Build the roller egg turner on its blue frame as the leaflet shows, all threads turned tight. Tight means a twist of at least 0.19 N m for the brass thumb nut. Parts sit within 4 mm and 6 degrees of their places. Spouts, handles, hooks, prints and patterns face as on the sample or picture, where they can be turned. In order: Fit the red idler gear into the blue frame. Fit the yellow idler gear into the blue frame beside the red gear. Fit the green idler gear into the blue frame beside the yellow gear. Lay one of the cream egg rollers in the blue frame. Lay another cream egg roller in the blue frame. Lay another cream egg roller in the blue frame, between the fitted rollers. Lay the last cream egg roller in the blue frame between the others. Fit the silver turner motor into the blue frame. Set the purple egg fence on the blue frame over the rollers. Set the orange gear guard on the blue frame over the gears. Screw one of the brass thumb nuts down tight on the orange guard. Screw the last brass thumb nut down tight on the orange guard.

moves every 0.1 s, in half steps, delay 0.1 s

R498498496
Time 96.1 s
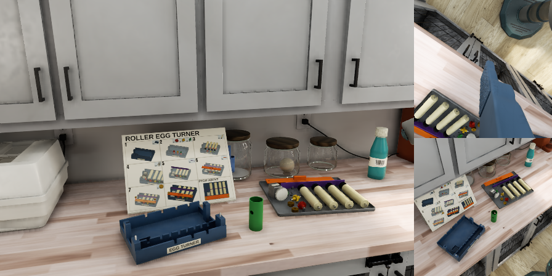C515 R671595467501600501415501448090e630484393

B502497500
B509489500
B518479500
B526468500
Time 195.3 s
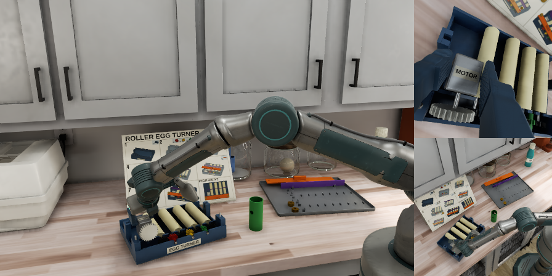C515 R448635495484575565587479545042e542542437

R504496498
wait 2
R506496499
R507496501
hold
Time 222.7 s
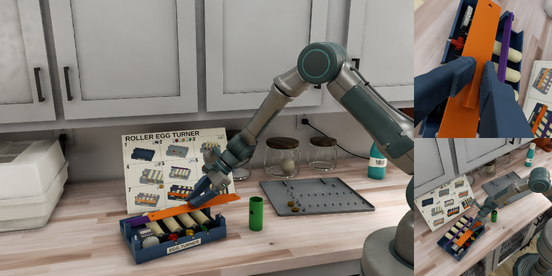C515 R480628501431572492460471587012e576511465

R454518451501496502500
R476520469
R492516488
R504510498
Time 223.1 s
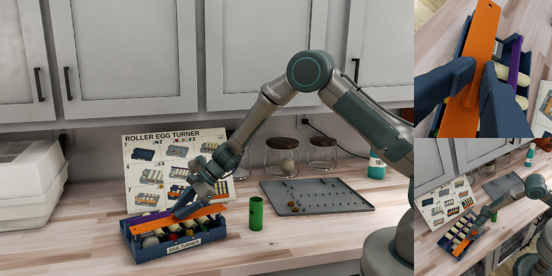C515 R469632490431572490457470585012e569515462

R504502500
R504498498500498500500
R504496498
hold
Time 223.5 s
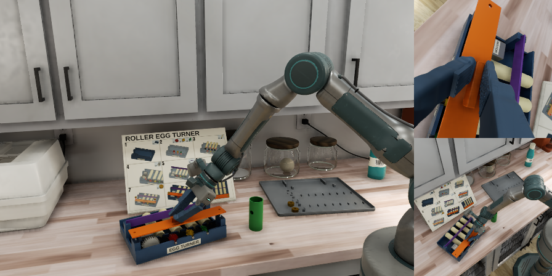C515 R469634490431572489456471585012e568517462

R504496500
R504502500500502500500
R505508502
R504512500500502500500
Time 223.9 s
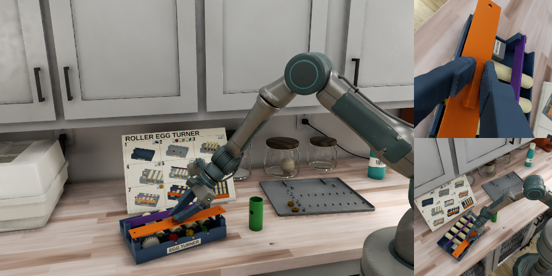C515 R469635490431572490457471585012e568517463

R504512500
R504514500
R504516498500500500500
R502512499
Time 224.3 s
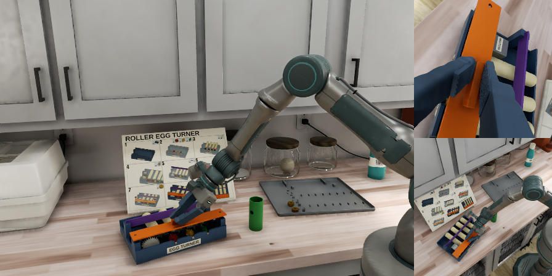C515 R469638490431572490457471586012e566519464

R504508498
hold
hold
hold
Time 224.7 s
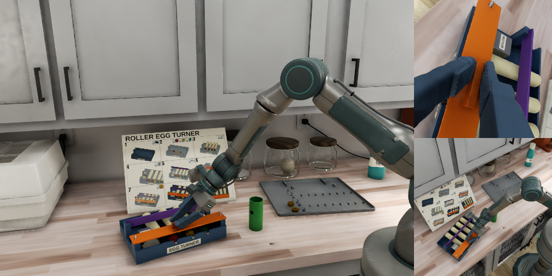C515 R469640490431571490457471586012e566520464

hold
R504498498500500500510
R504498498500500500505
hold
hold
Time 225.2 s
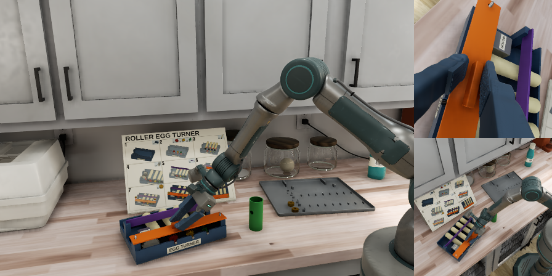C515 R469640490431571490457471586017e566520464

R502494499
R503484501
R506466504503498501500
R517450507506492499500
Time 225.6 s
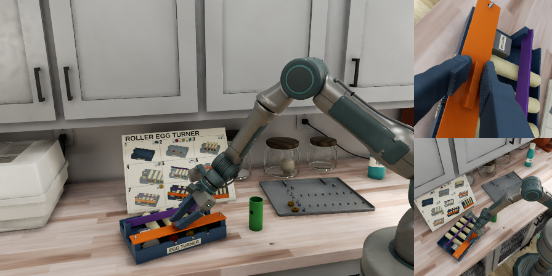C515 R469638491431572490457471586017e567518463

R537450517516482497500
R562462532528468493500
R584474546538454491500
R596476556544446490500
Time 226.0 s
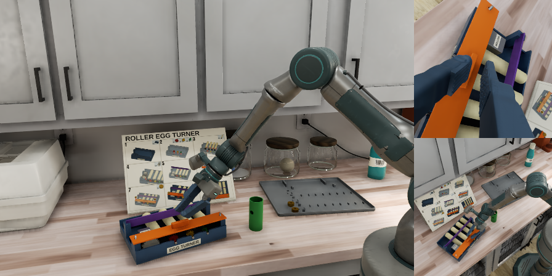C515 R478630495435575490443461572017e575511464

R603478557544440490500
R606480557543438488500
R607484559540436487514
R607486559539434488500
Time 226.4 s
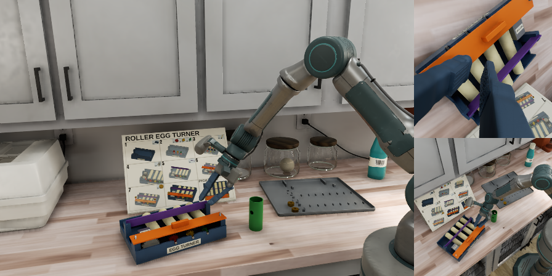C515 R499626507446584489417451527017e585505467

R607492559537432489500
R607498559534430488500
R607504559531428487500
R607510559530428488500
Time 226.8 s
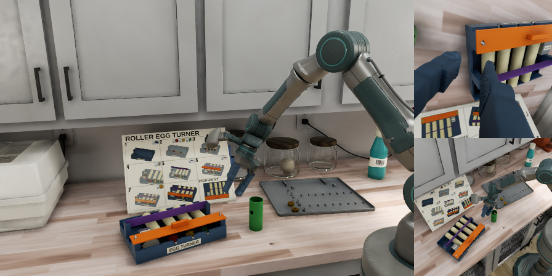C515 R520625519460591489414458472031e593503471

R607514559525428488500
R606520557523428489500
R604526558521428488500
R601532557518428487500
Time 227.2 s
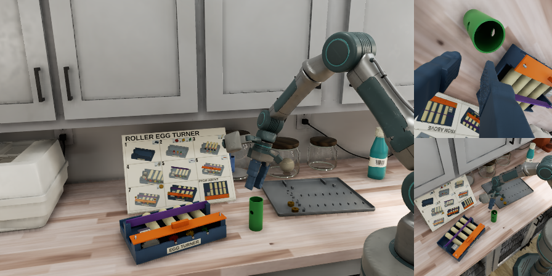C515 R542628531473596488438474426031e599505478

R600534556514426489500
R600540556512428488500
R599542556510428488500
R597546553507428488500
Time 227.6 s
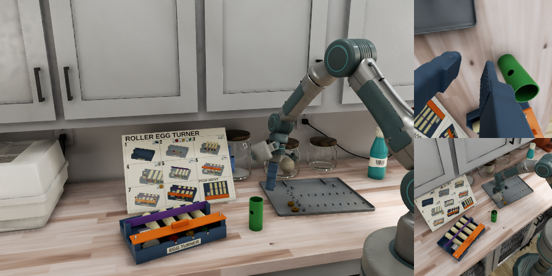C515 R563636543488599488481486403031e603511486

R592544551505432488500
R585544547504438489500
R570546539502448490500
R548552526501464493500
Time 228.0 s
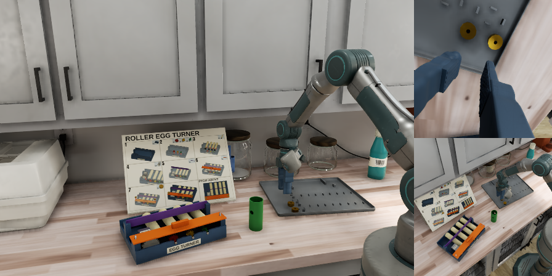C515 R582645554500599488527489404031e607518495

R527550514502480495500
R511538504501490497500
R504522498
hold
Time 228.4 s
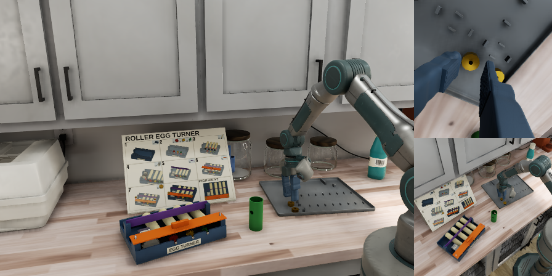C515 R587655557505599488540487409031e607524499

hold
hold
R498498496
hold
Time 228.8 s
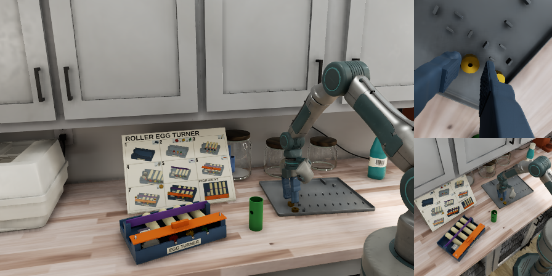C515 R587655557505599489540488409031e607524499

R499500498
hold
hold
hold
R499504498
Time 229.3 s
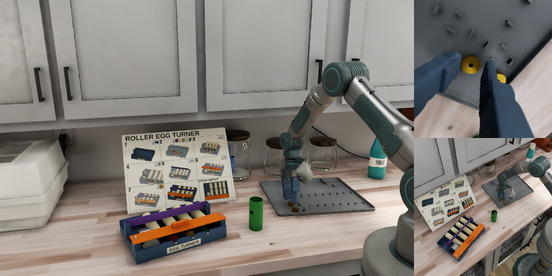C515 R587656557505599489540488409031e606524499

R499510498502500499500
R499520498
R498524496
R499520498
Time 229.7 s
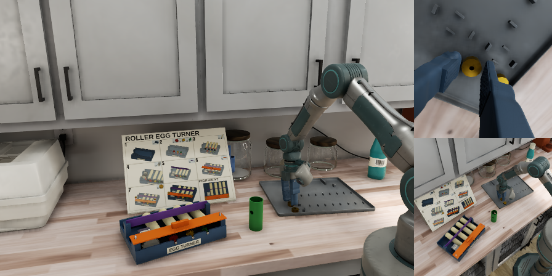C515 R587660557505599489540488409031e606527501

R500510500
R500502500
hold
hold
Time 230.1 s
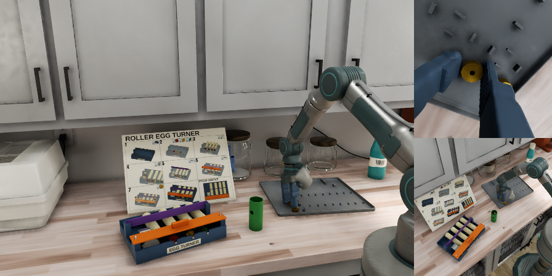C515 R586662557505599489540488409031e605528502

R500498496500500500469
hold
hold
hold
hold
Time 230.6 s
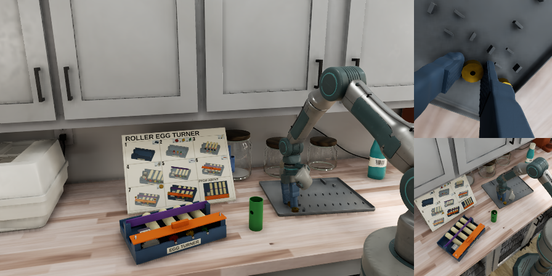C515 R586662557505599489540488409027e605528502

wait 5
R502496499
hold
hold
hold
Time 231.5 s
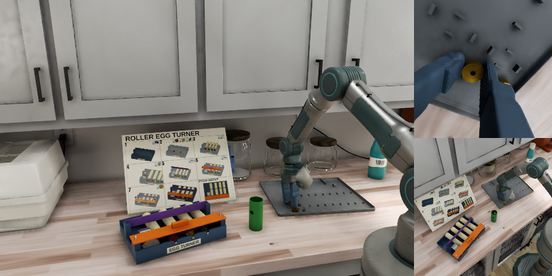C515 R587662557505599489540488409027e606528502

R500488496
R498474496
R496452495500496500500
R488436490500492500500
R469428477501478502500
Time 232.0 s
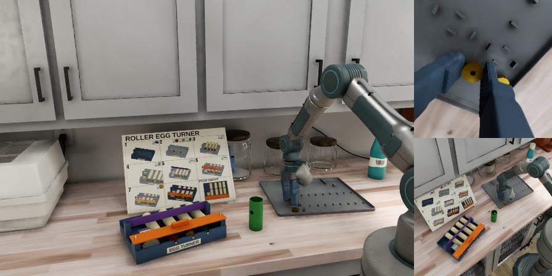C515 R586655557505599489541488410027e606523498

R449428465502462504500
R432430455502448504500
R424434450502442504500
R419438448502438504500
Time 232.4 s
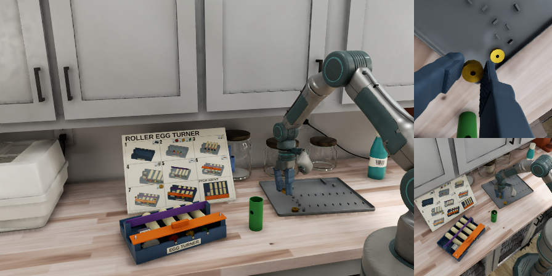C515 R577643552506600492562490422027e603515491

R417444445502436504500
R415450444504434503500
R412456443504432503500
R409466442503430501500
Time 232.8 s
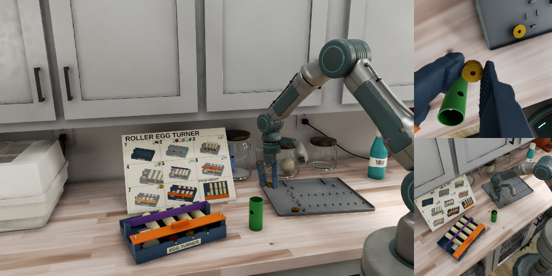C515 R557630540507600498593493463027e594507476

R408478440501428502500
R408490440502426499500
R408500440502426499500
R408510440501428497500
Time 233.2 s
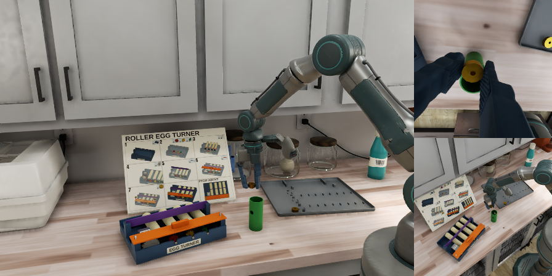C515 R540627529507600502599493508027e588506470

R409518442501430497500
R419522448503436496500
R428524453502444499500
R444524463502454499500
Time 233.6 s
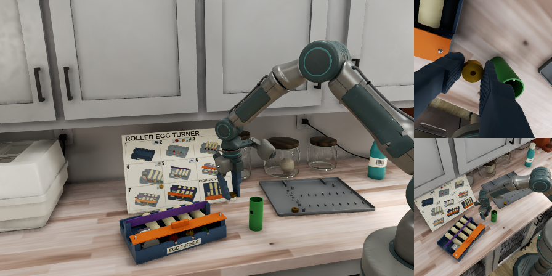C515 R521630518508599507583489555027e577510465

R460524473502466499500
R479524484500480500500
R493520495
R502510499
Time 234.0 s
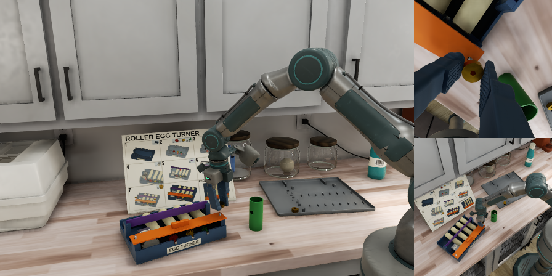C515 R511636512508599510565487575027e570514462

R504502498500500500500
R504498498
hold
hold
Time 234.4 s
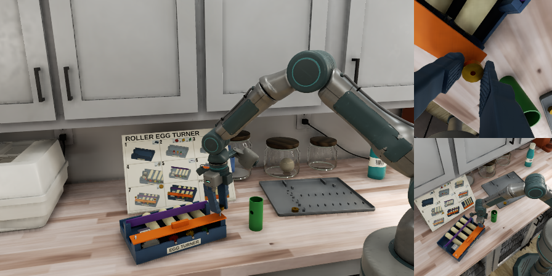C515 R511638512508599510565487575027e569515463

hold
R504496500
R507496501
hold
hold
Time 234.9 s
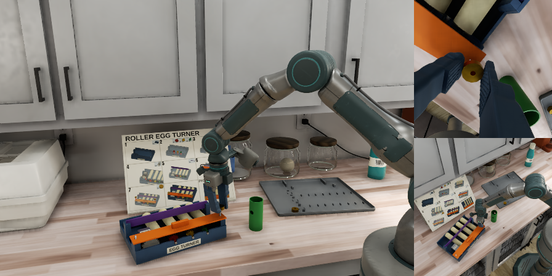C515 R511638512508599510565487575027e570515463

hold
R502502499
R501508497502500499500
R501512497
R502512499
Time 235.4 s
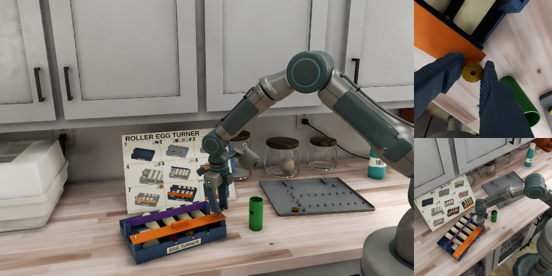C515 R511639512508599510565487575027e569516463

R502510499
R503508501
R504504498
hold
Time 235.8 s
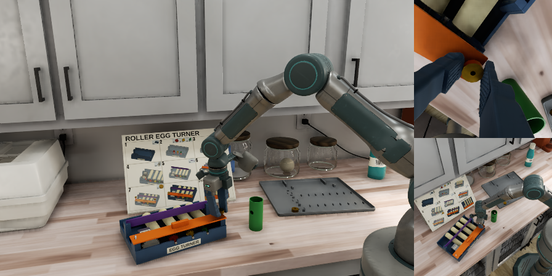C515 R511642512508599511565487575027e568517464

hold
R505498497500526500500
R508498494500556500500
R511498490500584500500
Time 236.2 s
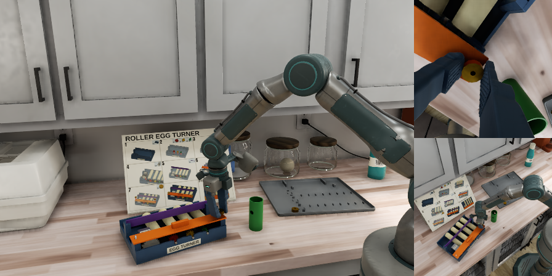C515 R511642512510599510573486567027e567518464

R510498488500602500500
R508498485500610500500
R506498486500612500500
R502498486500614500500
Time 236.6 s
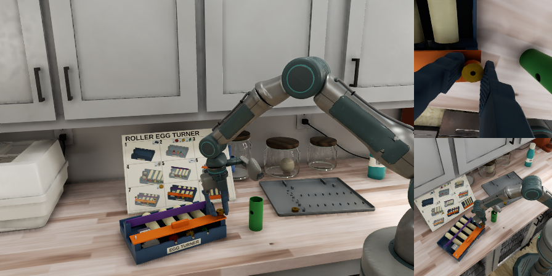C515 R512642509513599501599487501027e567520466

R500498487500614500500
R496498487500612500500
R495498489500612500500
R491498491501614502500
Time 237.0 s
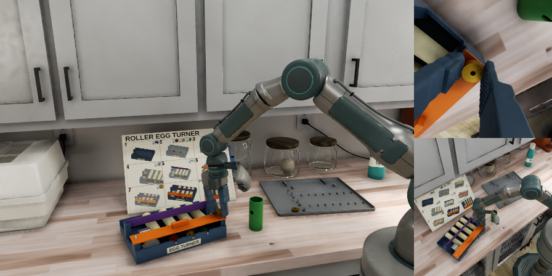C515 R511642507510599492576487436027e567521467

R490498494501614502500
R489498496501612502500
R488498499501612502500
R490498503500614500500
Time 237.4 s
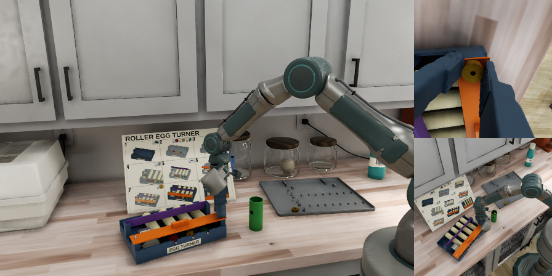C515 R509642505501599487506487401027e569519468

R489498505500614500500
R493498508501612502500
R494498510501612502500
R495498513502612499500
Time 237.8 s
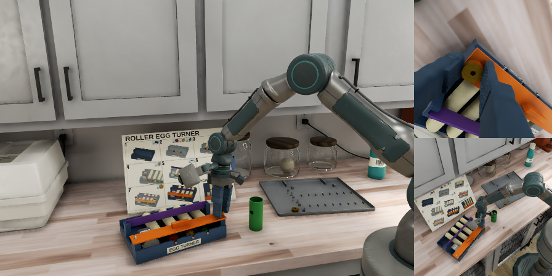C515 R506642506489599491425486435027e572516467

R498498514500612500500
R501498515500612500500
R504498513502612499500
R507498514502614499500
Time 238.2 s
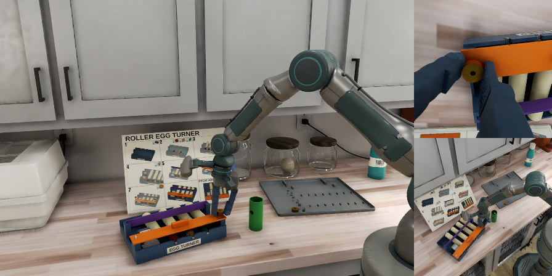C515 R505642509486599501402485509027e572514465

R511498513500614500500
R512498512500612500500
R516498510500612500500
R517498507500614500500
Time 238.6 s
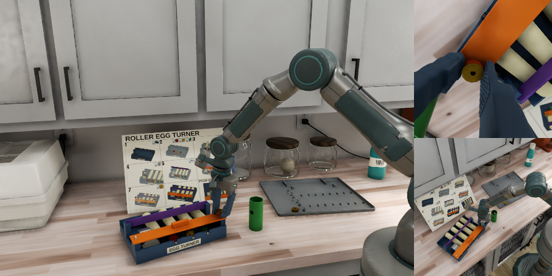C515 R506642512490599511439485578027e571514463

R518498505499610498500
R517498503499596498500
R513498500500574500500
R509498500500542500500
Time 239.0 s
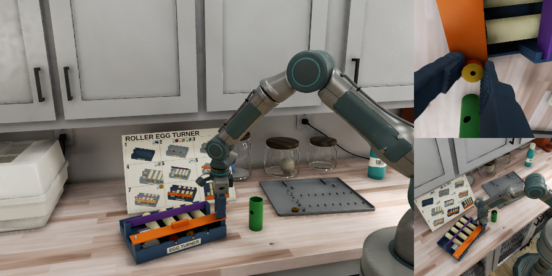C515 R508642513500599514506486599027e569516463

R506498499500516500500
hold
hold
R504498500500500500510
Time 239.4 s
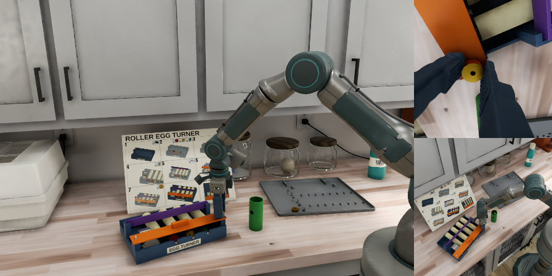C515 R509642513502599514519486597027e569516463

R504498500500500500508
hold
R504498498500498500500
R501496497
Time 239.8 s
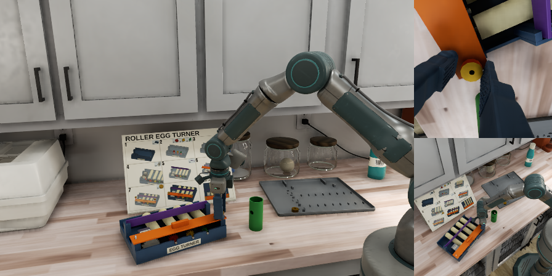C515 R509642513502599514519486597035e569516463

R502496499498496501500
R502496504498490501500
R498496505498468501500
R494496501498440501500
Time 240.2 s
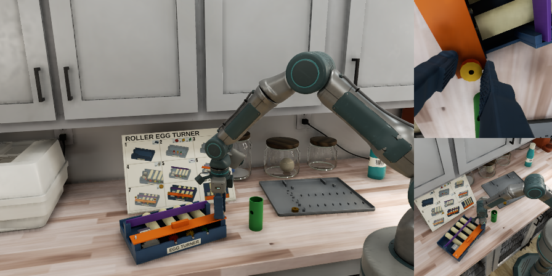C515 R509642513500599513509487599035e569516464

R489496496500410500500
R488498493501390502500
R487498491501380502500
R490498489500380500500
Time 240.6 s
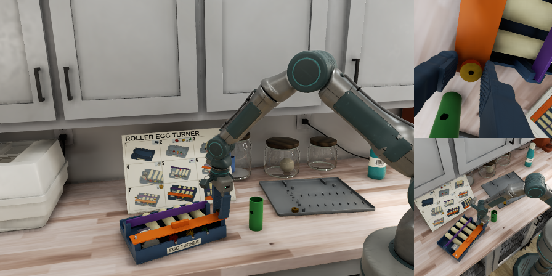C515 R506642512492599510440487579035e571515464

R493496486498380501500
R496496482498378501500
R499496480499378503500
R503498479499378503500
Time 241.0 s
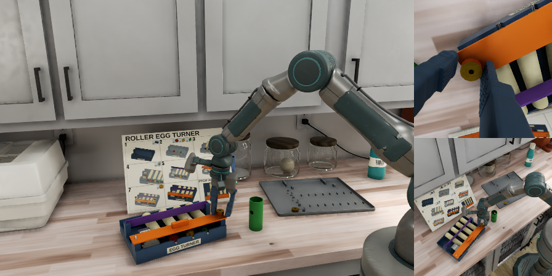C515 R504642510488599502402487517035e571515465

R508498480498378501500
R512498483498378501500
R515496486498380501500
R516496488500380500500
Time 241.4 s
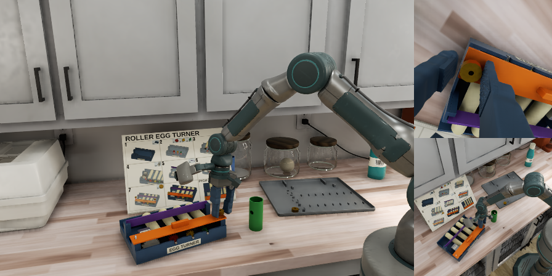C515 R506642506491599491432488428035e571517467

R520496490500380500500
R522498494498378501500
R521498498498378501500
R521498503500380500500
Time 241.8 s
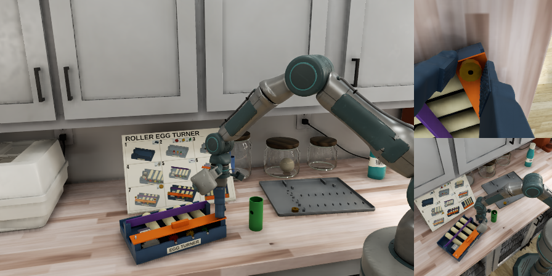C515 R509642505501599488511488401035e569519468

R521496506500380500500
R519496511499380498500
R516498514501380497500
R512498516502380499500
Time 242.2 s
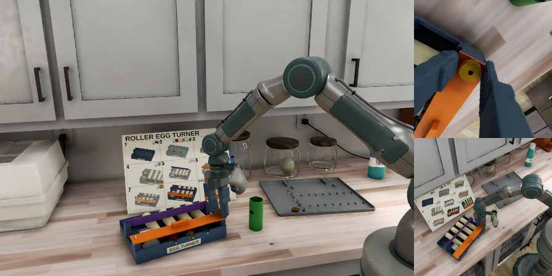C515 R512642506509599492576488436035e568519467

R510498515500378500500
R506496517500378500500
R500496518500380500500
R497496517502384499500
